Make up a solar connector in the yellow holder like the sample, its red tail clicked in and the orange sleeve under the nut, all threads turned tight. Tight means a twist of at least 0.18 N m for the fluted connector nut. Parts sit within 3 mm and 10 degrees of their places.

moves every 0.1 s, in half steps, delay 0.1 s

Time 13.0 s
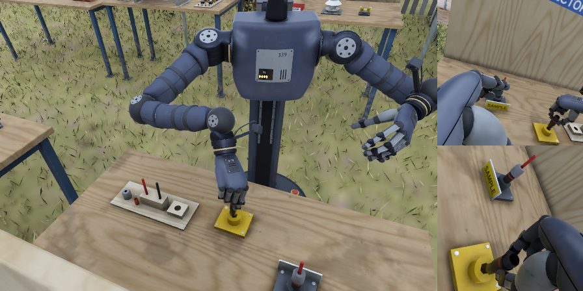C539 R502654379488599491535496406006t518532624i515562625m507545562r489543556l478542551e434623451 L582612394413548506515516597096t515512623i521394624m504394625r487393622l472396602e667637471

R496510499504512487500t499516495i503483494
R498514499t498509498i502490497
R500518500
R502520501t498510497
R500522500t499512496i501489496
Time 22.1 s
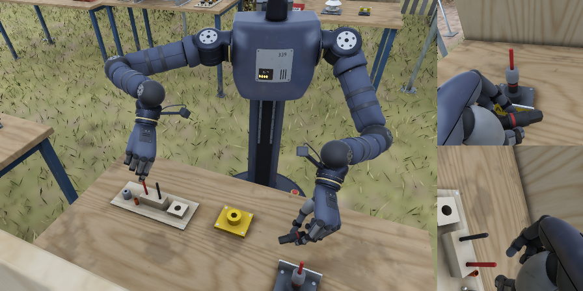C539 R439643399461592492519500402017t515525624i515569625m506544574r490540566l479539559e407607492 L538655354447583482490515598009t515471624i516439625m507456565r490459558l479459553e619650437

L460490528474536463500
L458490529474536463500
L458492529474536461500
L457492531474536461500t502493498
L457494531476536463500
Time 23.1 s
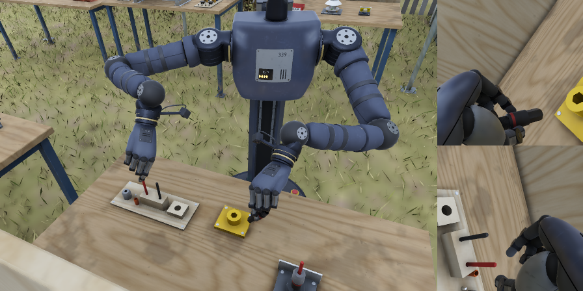C539 R439643399461592492519500402017t515525624i515569625m506544574r490540566l479539559e407607492 L519652368492591459566536566009t516471624i516439625m507456565r490458558l478459553e614637426

L459500532476536463500e478462477
L461500532476534463500
L461502532474534463500
L464502531476534463500
L469504526480530469500
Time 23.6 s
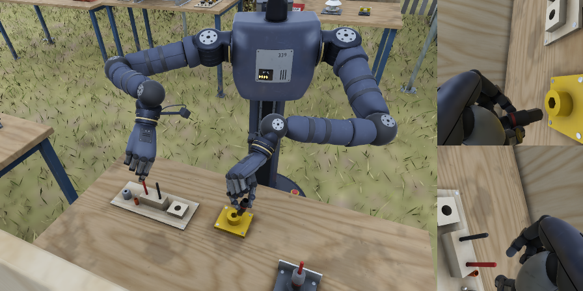C539 R439643399461592492519500402017t515525624i515569625m506544574r490540566l479539559e407607492 L508652376506578438593518532009t516471624i516439625m507456565r490458558l478459553e607628420

L477506520484522476500t500494499
L483506514489516482500
L491504508493510489500
hold
L500500500500502500500
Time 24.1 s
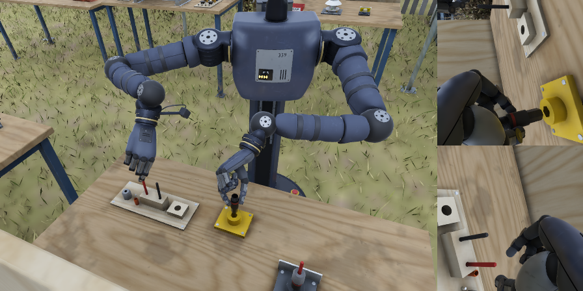C539 R439643399461592492519500402017t515525624i515569625m506544574r490540566l479539559e407607492 L503653380508567426599501512009t516471624i516439625m507456565r490458558l478459553e602623418

hold
hold
L498500499501486498500
L496502499501472498500
L492504498501468498500t500493498
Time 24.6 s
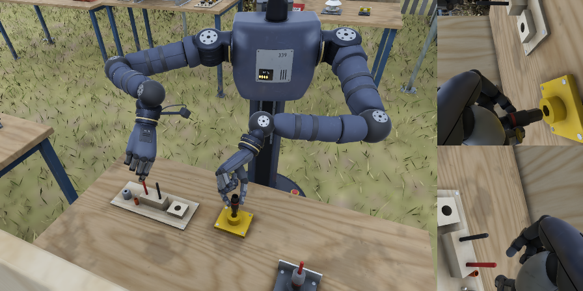C539 R439643399461592492519500402017t515525624i515569625m506544574r490540566l479539559e407607492 L503653380513567427598500517009t516471624i516439625m507456565r490458558l478459553e601623418

L493504496501468498500i501506499
L495504496501468498500
L497504497501470498500t500494499
L498502499501482498500
hold
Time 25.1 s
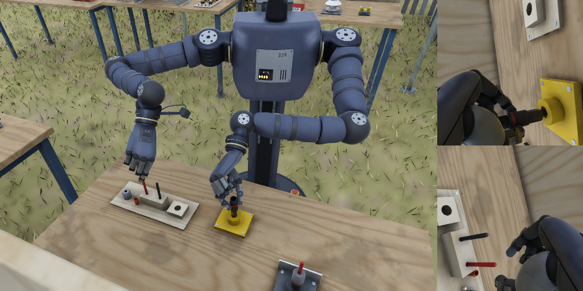C539 R439643399461592492519500402017t515525624i515569625m506544574r490540566l479539559e407607492 L502654379534567434590498544009t516471624i516438626m506456565r490458558l478459553e588625420

L500500500
L500500500498500499500
hold
hold
L499502502499502502500
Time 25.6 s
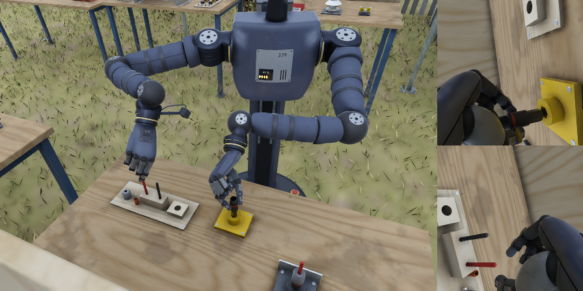C539 R439643399461592492519500402017t515525624i515569625m506544574r490540566l479539559e407607492 L502654379535567434589498545009t516471624i516439626m506456565r490458558l478459553e586625420

L501504502499502504500
L502506501
L502504501499500502500
L500506500e502496499
L500508500
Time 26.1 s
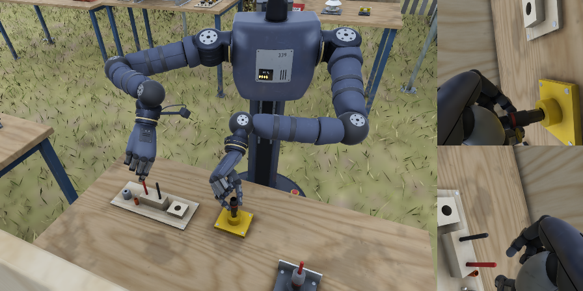C539 R439643399461592492519500402017t515525624i515569625m506544574r490540566l479539559e407607492 L502655379533567434589500545009t516471624i516439626m506456565r490458558l478459553e587626420

L500508500
L502508501
hold
hold
hold
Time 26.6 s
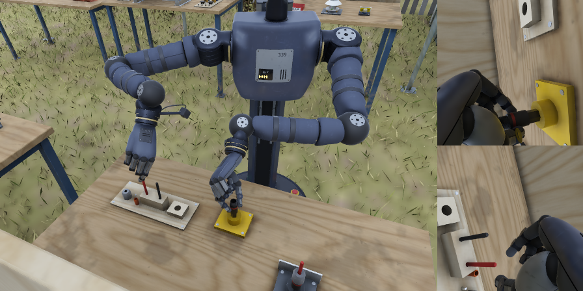C539 R439643399461592492519500402017t515525624i515569625m506544574r490540566l479539559e407607492 L502657379533567434589500545009t516471624i516438626m506456565r490458558l478459553e588626420

L500506500
L500514500
L500516500
L500514500
L500512500
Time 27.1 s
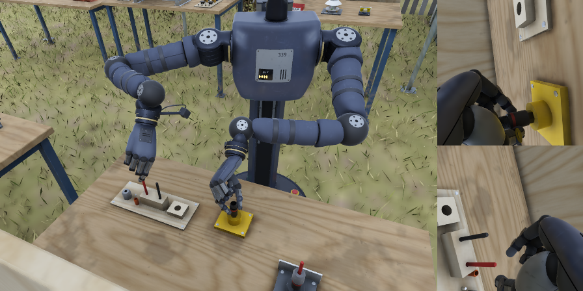C539 R439643399461592492519500402017t515525624i515569625m506544574r490540566l479539559e407607492 L502660379533567434589500545009t516471624i516438626m506456565r490458558l478459553e588627421

L500508500
hold
hold
Lt501495499i500505499
Lt500498500i500502500
Lt500501500i500499500
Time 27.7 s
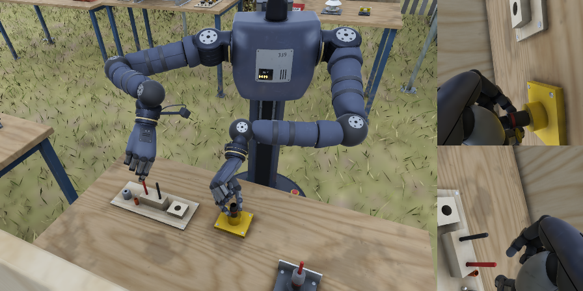C539 R439643399461592492519500402017t515525624i515569625m506544574r490540566l479539559e407607492 L502661379533567434589500545009t515471624i516438626m506456565r490458558l478459553e588628421

Lt500502500i500498500
Lt500503500i500497500
Lt500504500i500496500
Lt500511500i500487500m500501503r500501503l500500502
Lt500509500m500502504r500501504l500500503
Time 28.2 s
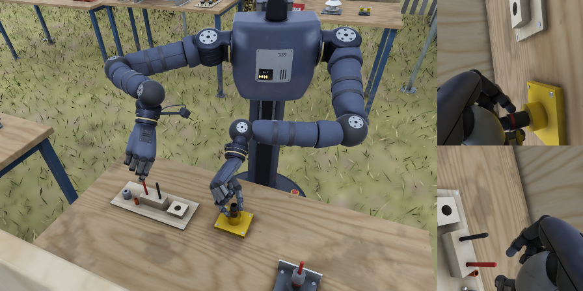C539 R439643399461592492519500402017t515525624i515569625m506544574r490540566l479539559e407607492 L502661379533567434589500545015t515475625i516434626m506456565r490459558l478459553e588628421

Li499492499m500501507r500500504l500501503
Lm500499506r500499503l500500503
Lm500499505r500500502
Lr500500502l500500502
Lr500500502
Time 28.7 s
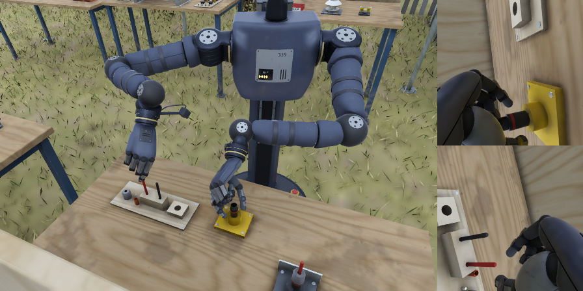C539 R439643399461592492519500402017t515525624i515569625m506544574r490540566l479539559e407607492 L502661379533567434589500545028t515483625i515424625m506457573r490459563l478460557e588628421

L502498501r500500502
L499496502
L494482513r500501501l501501501
L491468524
L498452533501500502500
L514442536504498507500
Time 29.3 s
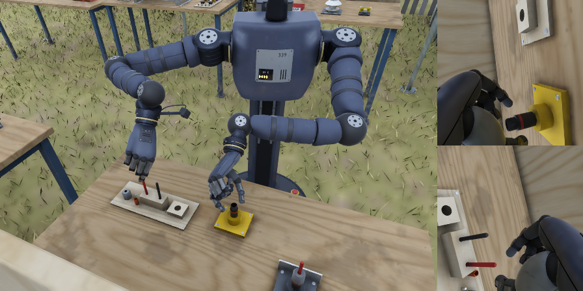C539 R439643399461592492519500402017t515525624i515569625m506544574r490540566l479539559e407607492 L501658382533567434589500545028t515483625i515424625m506457574r490460566l478461559e587627421

L555444525508494515500
L593452511512490522500e590496492
L610460502513488525500
L613462500513488525500
L613464500515488525500
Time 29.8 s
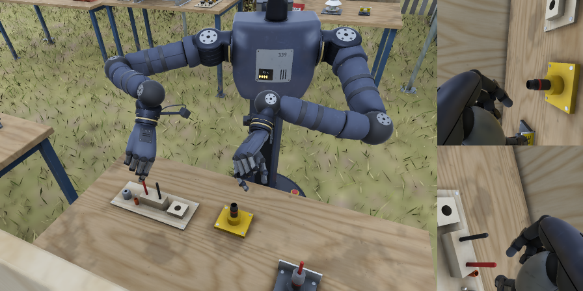C539 R439643399461592492519500402017t515525624i515569625m506544574r490540566l479539559e407607492 L520643388524578442585512551028t515483625i515424625m506457574r490460566l479461559e603626419

L613464500515488525500
L613468499513488525500e618498538
L613468499513488525500e618490546
L613470499513488525500
L611470498513488525500
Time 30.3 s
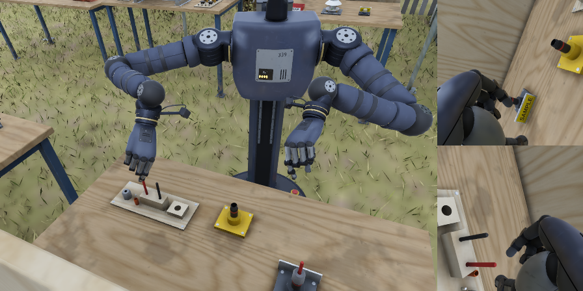C539 R439643399461592492519500402017t515525624i515569625m506544574r490540566l479539559e407607492 L549634388509588454575524562028t515483625i515424625m506457574r490460566l479461559e635626428

L601474499512490522500
L586480499511492520500
L565490499508494515500
L542496498506496508500
L521500498503498503500
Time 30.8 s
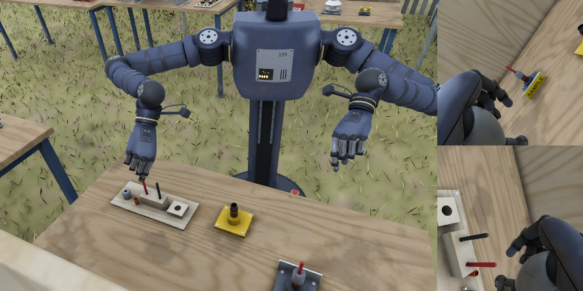C539 R439643399461592492519500402017t515525624i515569625m506544574r490540566l479539559e407607492 L572629389496593463565531570028t515483625i515424625m506457574r490460566l479461559e660622446

hold
hold
hold
R502532501
R502558501
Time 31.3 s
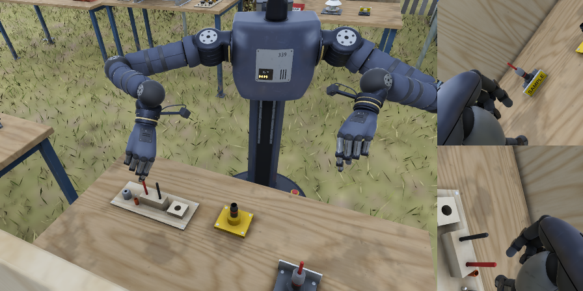C539 R439643399461592492519500402017t515525624i515569625m506544574r490540566l479539559e407607492 L574629388495593464564531570028t515483625i515424625m506457574r490460566l479461559e662621449

R500552500
R498528499
R500512500
R502504501
hold
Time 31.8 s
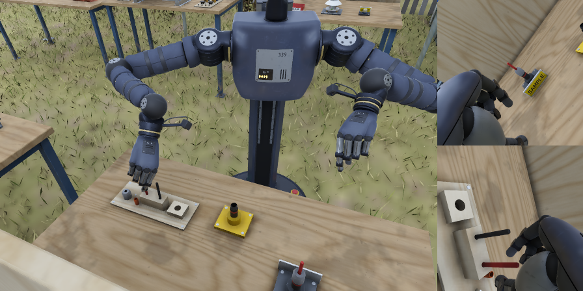C539 R439653399461592492519500402017t515525624i515569625m506544574r490540566l479539559e407609493 L574630388495593464564531570028t515483625i515424625m506457574r490460566l479461559e662621449

hold
Rt500504500i500497500
hold
Rt500504500i500496500
Rt500503500i500496500
Rt500503500i500496500
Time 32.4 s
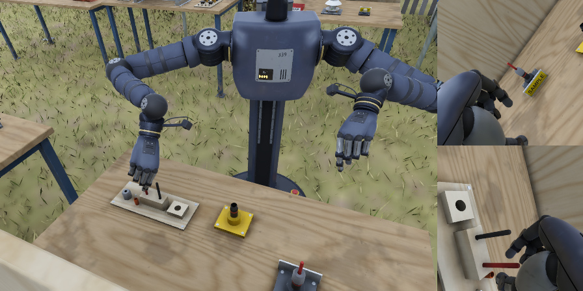C539 R439653399461592492519500402011t515529624i515565625m506544574r490540566l479539559e407610493 L574630388495593464564531570028t515483625i515424625m506457574r490460566l479461559e662621449

Rt500503500i500496500
Rt500503500i500496500
Rt500503500i500496500
Rt500503500i500496500
Rt500503500i501496500
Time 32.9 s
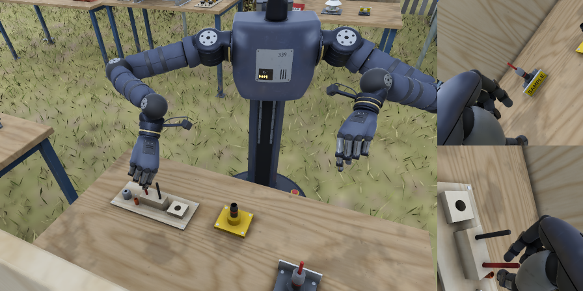C539 R439653399461592492519500402004t515533624i516559625m506544574r490540566l479539559e407610493 L574630388495593464564531570028t515483625i515424625m506457574r490460566l479461559e662621449

Rt500503500i501496500
Rt500503500i501496500
Rt500503500i500495500
Rt500501500i500498499
Rt501505498i501494497m500500499r500500499l500500499
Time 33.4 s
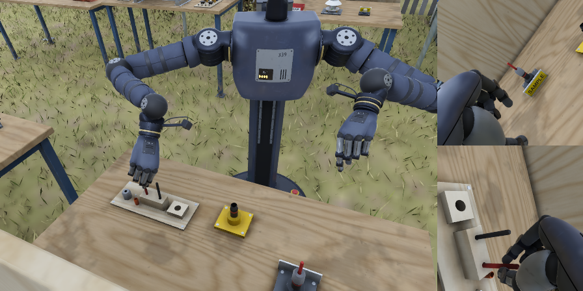C539 R439653399461592492519500402000t515536624i516555626m506544574r490540566l479539559e407610493 L574630388495593464564531570028t515483625i515424625m506457574r490460566l479461559e662621449

Rt501508497i502492496m500500497r500500497l500500497
R500496500l501500497
R500480500t501509498m500500497r500500497
R500460500i501492498m500500497r500500497l501501497
R499438502t501509497m500500497
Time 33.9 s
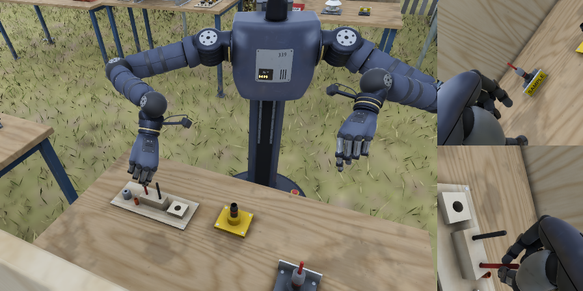C539 R439650399461592492519500402000t515537624i517554625m506544571r490540563l479539556e407609492 L574630388495593464564531570028t515483625i515424625m506457574r490460566l479461559e662621449

R502420501i501491497m500500497r500500497
R511408497i501490496m500500497r500500497l500500498
R523402492m500500497l500500498e509482457
R546412485t501510497m500500497r500501497
R570430477m500500497l500501499
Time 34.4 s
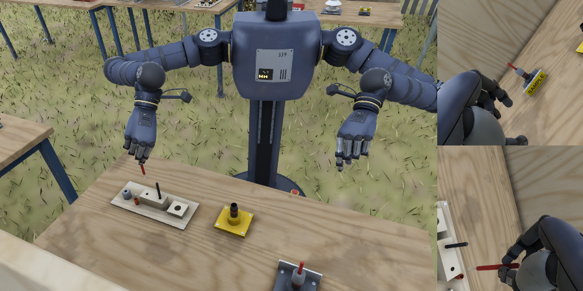C539 R442627398461592492519500402000t515537624i516554625m506544566r491540558l479540553e408605487 L574629388495593464564531570028t515483625i515424625m506457574r490460566l479461559e662621449

R586454472i502490496l500501499
R595476468t502511496m500501498r499501499
R602494468i502489496l500501499
R602504468r499501499e557500415
R599516469e561502422
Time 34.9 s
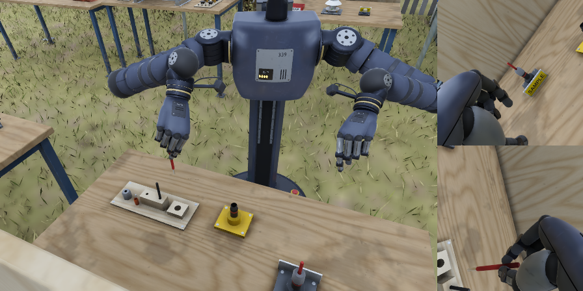C539 R467619390461592492519500402000t515537624i517554625m506545563r490541556l478541551e419605462 L574630388496593464564530570028t515483625i515424625m506457574r490460566l479461559e662621449

R599522469e563506429
R597528469
R595532470
R585534475r500501500
R569532479
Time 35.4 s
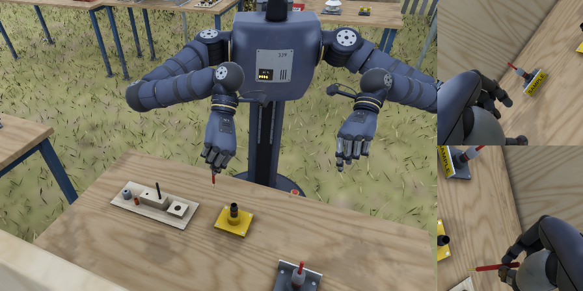C539 R493626382461592493519500402000t515537623i517554625m506545563r490542556l478542551e437607443 L574630388495593464564531570028t515483625i515424625m506457574r490460566l479461559e662621449

R548528485
R532522491
R516512496
hold
hold
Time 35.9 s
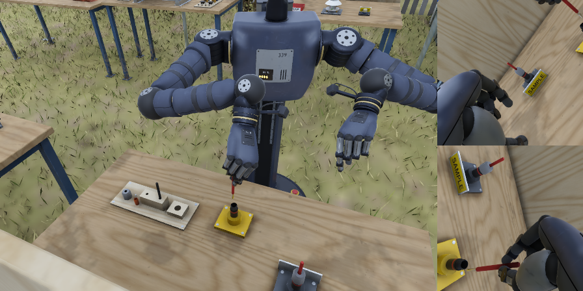C539 R503631379461592492519500402000t515537623i517554625m506545563r490542556l478542551e447610437 L574630388495593464564531570028t515483625i515424625m506457574r490460566l479461559e662621449

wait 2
R500504500494500498500
R499510502487500496500
R499514502485500495500
R498514501487500496500
R499520502490500497500
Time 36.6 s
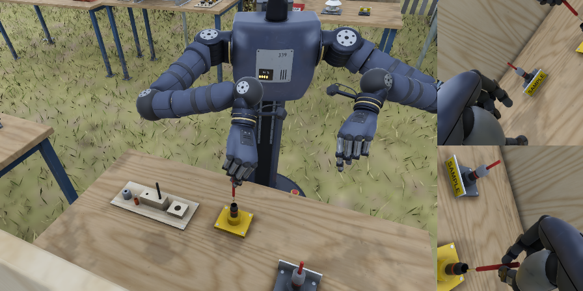C539 R503633379463592485519492402000t515537623i517554625m506545563r490542556l478542551e445613439 L574630388495593464564531570028t515483625i515424625m506457574r490460566l479461559e662621449

R501526502
R500530500e496508505
R500530500
R500528500
R500528500
